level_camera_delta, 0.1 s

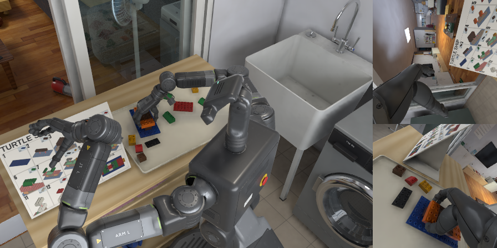R -133 1150 1129, 0 100 -1, -93 0 -38, 58, tips 15 10 124, 24 84 125, 6 84 125, -10 43 56, -22 42 51. L -372 789 656, -71 63 -33, 52 15 -84, 96, tips 15 12 123, 21 -106 124, 4 -106 125, -13 -107 122, -28 -104 102. Base. Camera 1201, 3 72 70, 100 -4 0

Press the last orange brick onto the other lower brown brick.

R501500500500500500487t500499500i500501500m500501500r500500500l500500501 L500500500500500500500 B500500500
